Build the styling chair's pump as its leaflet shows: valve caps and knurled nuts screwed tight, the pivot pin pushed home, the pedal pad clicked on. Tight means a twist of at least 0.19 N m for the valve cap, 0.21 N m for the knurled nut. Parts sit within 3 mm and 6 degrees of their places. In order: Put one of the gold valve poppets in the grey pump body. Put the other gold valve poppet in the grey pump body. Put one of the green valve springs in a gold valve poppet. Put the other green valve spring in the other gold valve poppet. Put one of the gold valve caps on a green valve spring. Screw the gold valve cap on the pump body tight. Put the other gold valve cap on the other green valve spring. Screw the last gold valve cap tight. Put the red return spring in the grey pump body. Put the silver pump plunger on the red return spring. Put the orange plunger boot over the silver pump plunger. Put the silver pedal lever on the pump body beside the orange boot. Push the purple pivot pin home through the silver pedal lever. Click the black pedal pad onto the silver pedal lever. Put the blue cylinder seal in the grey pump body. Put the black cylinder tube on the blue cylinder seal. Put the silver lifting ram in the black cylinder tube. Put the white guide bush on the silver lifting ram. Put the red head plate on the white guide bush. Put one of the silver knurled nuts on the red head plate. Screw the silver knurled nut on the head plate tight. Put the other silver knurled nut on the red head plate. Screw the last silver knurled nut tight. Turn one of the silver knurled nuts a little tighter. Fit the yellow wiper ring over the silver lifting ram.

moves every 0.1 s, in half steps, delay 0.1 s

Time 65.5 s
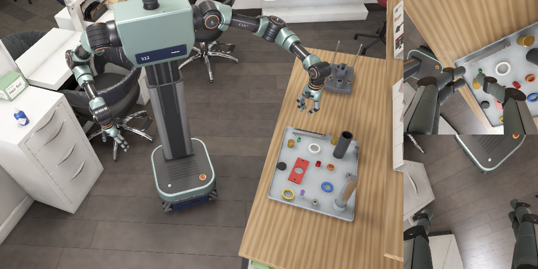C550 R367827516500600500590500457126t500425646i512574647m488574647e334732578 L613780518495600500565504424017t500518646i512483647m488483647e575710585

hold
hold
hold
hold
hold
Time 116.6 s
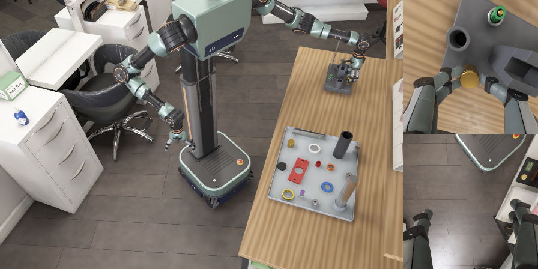C550 R455827503500600500600500497126t500425646i512574647m488574647e400732547 L694802598499600500504500600023t500520645i512480646m488480647e620728621

L500496500500598500500m500511497
L500496500502612501500
L498496499500614500500
L498496499500614500500
L498496499500616500500
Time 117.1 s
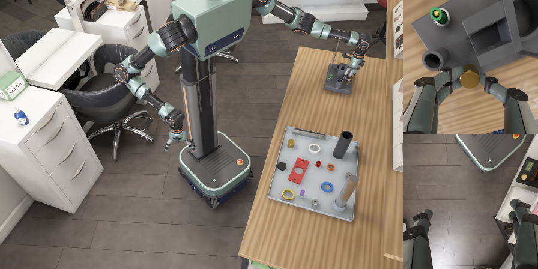C550 R455827503500600500600500497126t500425646i512574647m488574647e400732547 L694802598499600500582501557022t500520645i512481646m488480647e620728620

L497496498500614500500
L497496498500604500500t500490497i500507498m500508498
L497496498500568500500t500497499i500502499m500503499
L497496501500520500500t500501500i500499500m500499500
L497496501500458500500t500502500i500498500m500498500
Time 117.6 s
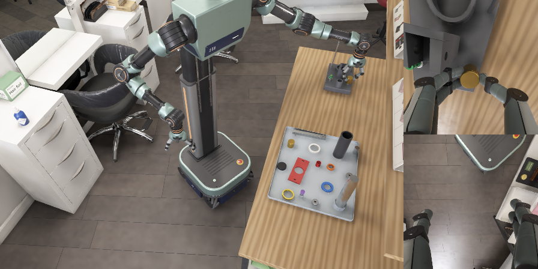C550 R455827503500600500600500497126t500425646i512574647m488574647e400732547 L694802597499600500598501478023t500521645i512480646m488480647e620727619

L497496501501412498500t500503500i500497500m500496500
L496498502501390498500t500503500i500496500m500496500
L497498505498386499500
L498498503498388499500t500502500
L498498503500386500500t500498500i500501500m500502500
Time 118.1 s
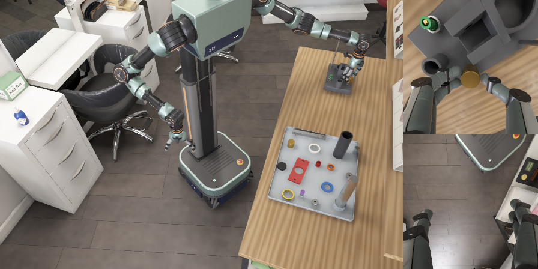C550 R455827503500600500600500497126t500425646i512574647m488574647e400732547 L694802598500600500580500559032t500525646i512476646m488475647e620728620

L496498500500388500500t500495500i500504500m500506500
L496496500500388500500
L496496502500416500500t500495500i500504500m500506500
L497498501500462500500t500500499i500504501m500501500
L497498501500520500500t500498499i500501500m500503499
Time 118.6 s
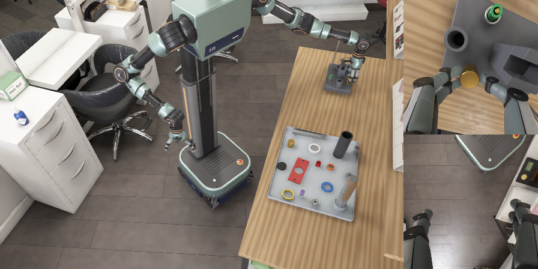C550 R455827503500600500600500497126t500425646i512574647m488574647e400732547 L694802598500600500504500600025t500522646i512479647m488479647e620728621

L497498501500574500500t500493498i500504499m500507498
L499498502500604500500t500487496i500507497m500510497
L500498500500614500500t500486495i500509496m500511496
L498498499500612500500
L498496499500612500500t500487495i500509497m500512496
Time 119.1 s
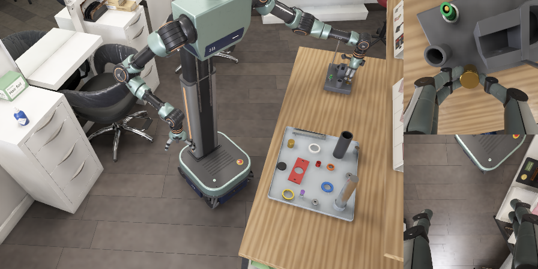C550 R455827503500600500600500497126t500425646i512574647m488574647e400732547 L694802598500600500572500569022t500520645i512481646m488480647e620728621

L498496499500614500500
L498496499500612500500
L497496498500598500500t500491497i500505498m500507498
L497496498500558500500t500498500i500501500m500502500
L497496501500506500500t500501500i500499500m500499500
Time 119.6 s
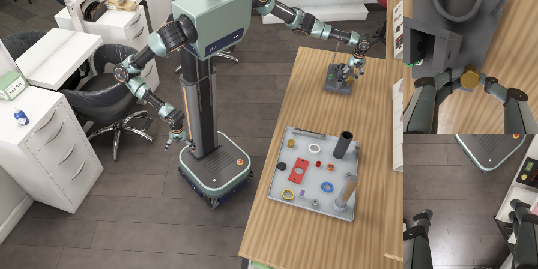C550 R455827503500600500600500497126t500425646i512574647m488574647e400732547 L694802597499600500598501481022t500520645i512481646m488480647e620727620

L497496501500446500500t500502500i500498500m500498500
L497498501500406500500t500503500i500497500m500497500
L496498502500392500500t500503500i500496500m500496500
L498498503500386500500t500503500
L498498503501388498500
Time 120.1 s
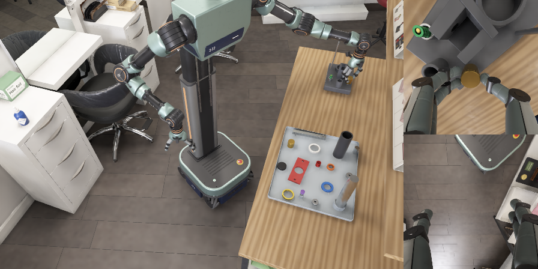C550 R455827503500600500600500497126t500425646i512574647m488574647e400732547 L694802597499600500590501544030t500524646i512477646m488476647e620727620

L496496502501386498500t500496500i500503501m500505500
L496496502500386500500t500494500i500504501
L496496502498390499500i500505500m500506500
L497498501498424499500t500494500i500506500m500502500
L497498501500470500500t500496498i500503498m500504498
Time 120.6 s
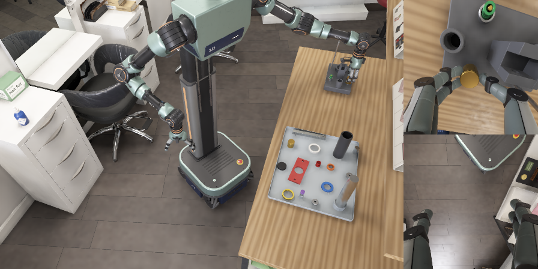C550 R455827503500600500600500497126t500425646i512574647m488574647e400732547 L694802598500600500510500599025t500521646i512479647m488479648e620728621

Lt500491497i500506498m500509497
Lt500491496i500507497
L497498501500504500500t500490496m500509497
L497498501500538500500
L498498499500582500500t500491497
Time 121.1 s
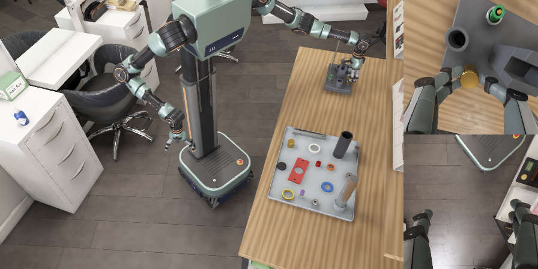C550 R455827503500600500600500497126t500425646i512574647m488574647e400732547 L694802598500600500508500600022t500520645i512480646m488480647e619728621

L500496500500604500500
L500496500500612500500
L498496499500614500500t500490496i500507498
L498496499500612500500t500489496m500509497
L498498499500614500500t500488496i500508498m500510497
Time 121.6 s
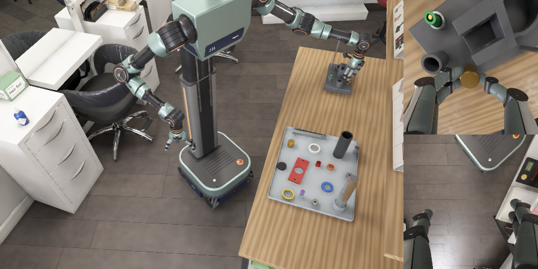C550 R455827503500600500600500497126t500425646i512574647m488574647e400732547 L694803598499600500587501550022t500520645i512481646m488480647e620727620

L497496498500614500500t500487495i500509497m500511497
L497496498500590500500t500493498i500505499m500506499
L497498501500548500500t500499500i500501500m500501500
L497496501500494500500t500501500i500498500m500498500
L497496501500436500500t500503500i500497500m500497500
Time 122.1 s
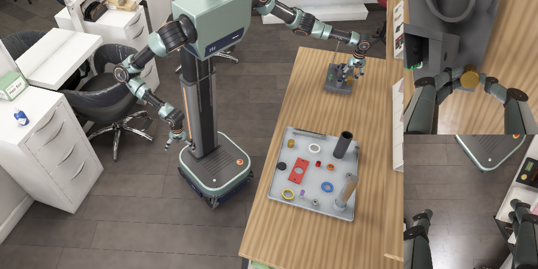C550 R455827503500600500600500497126t500425646i512574647m488574647e400732547 L694803597499600500598501480024t500521646i512480647m488480647e620727619

L496498502499400497500t500503500i500496500m500496500
L498498503499388497500t500503500i500496500m500496500
L498498503500390500500i500498500
L496496502500388500500i500499500
L496498500500388500500t500494500i500505500m500506500
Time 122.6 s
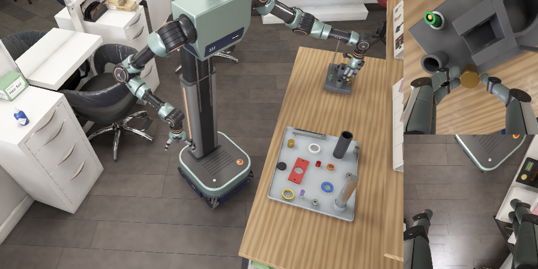C550 R455827503500600500600500497126t500425646i512574647m488574647e400732547 L694803598500600500575500566032t500525646i512476647m488475647e620728620

L496498502500386500500t500494500
L497498501500394500500t500494500i500505500
L497496501498434499500t500500499i500505500
L497496501498482499500t500495498i500502499m500504498
L499498502500542500500t500490496i500505498m500508497
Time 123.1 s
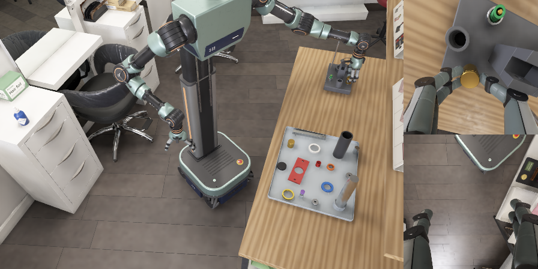C550 R455827503500600500600500497126t500425646i512574647m488574647e400732547 L694802598500600500504500600025t500522646i512480647m488479647e619728621

L499498502500588500500t500485495i500509497m500511496
L498496499500608500500i500510496
L498496499500614500500i500510497
L498496499500614500500
L498496499500614500500
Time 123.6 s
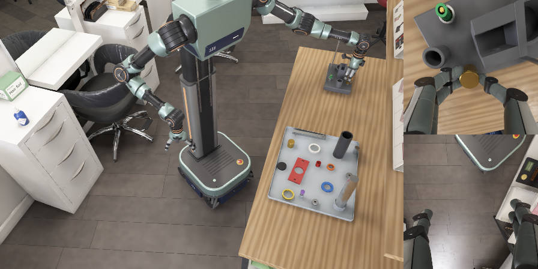C550 R455827503500600500600500497126t500425646i512574647m488574647e400732547 L694803598499600500577501564022t500520645i512481646m488480647e620728620

L497496498500614500500
L497496498501614498500t500488496i500509497
L497496498501584498500t500494498i500504499m500505499
L497496501500538500500t500501500i500499500m500499500
L497496501500482500500t500501500i500498500m500498500
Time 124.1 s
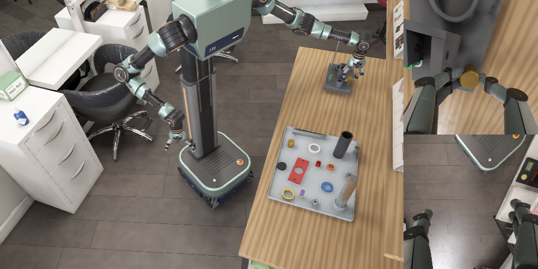C550 R455827503500600500600500497126t500425646i512574647m488574647e400732547 L694803597500600500598500480023t500520645i512480647m488480647e620728620

L497496501500428500500t500502500i500497500m500497500
L496498502500396500500t500503500i500496500m500496500
L498498503500386500500t500503500
L498498503498386499500
L496496502498386499500t500502500
